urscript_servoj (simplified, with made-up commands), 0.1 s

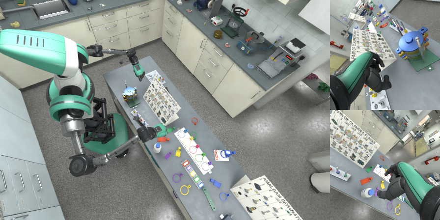R joints 42 82 -21 102 93 -73 -7, 470 -400 321, 0 0 -100, 92 39 0, 36, tips 15 12 124, 15 81 125, 7 44 74, -10 40 66, -22 39 59. L joints 31 48 -27 111 75 -77 -35, 443 167 152, 5 4 -100, -33 94 2, 15, tips 17 -25 106, 17 -68 108, 6 -44 74, -10 -40 66, -22 -39 59. Torso joints 338. Base. Camera 351 -679 1214, 20 42 -88, 96 -25 10
right: servoj([0.7336, 1.4393, -0.3623, 1.7833, 1.6177, -1.2789, -0.1204])
right: rq_move(160)
right: set_thumb([0.015, 0.012, 0.124])
right: set_index([0.015, 0.081, 0.125])
right: set_middle([0.007, 0.044, 0.074])
right: set_ring([-0.010, 0.040, 0.066])
right: set_little([-0.022, 0.039, 0.059])
left: servoj([0.5397, 0.8371, -0.4795, 1.9416, 1.3134, -1.3496, -0.6072])
left: rq_move(214)
left: set_thumb([0.017, -0.025, 0.106])
left: set_index([0.017, -0.068, 0.108])
left: set_middle([0.006, -0.044, 0.074])
left: set_ring([-0.010, -0.040, 0.066])
left: set_little([-0.022, -0.039, 0.059])
set_torso([0.338])
set_base([0.000, 0.000, 0.0000])

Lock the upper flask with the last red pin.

right: servoj([0.7343, 1.4387, -0.3624, 1.7835, 1.6170, -1.2799, -0.1200])
right: rq_move(161)
right: set_thumb([0.015, 0.011, 0.124])
right: set_middle([0.007, 0.044, 0.073])
right: set_little([-0.021, 0.039, 0.059])
left: servoj([0.5467, 0.8396, -0.4711, 1.9140, 1.3019, -1.3410, -0.5914])
left: rq_move(213)
left: set_little([-0.021, -0.039, 0.059])
set_base([0.000, 0.000, -0.0001])
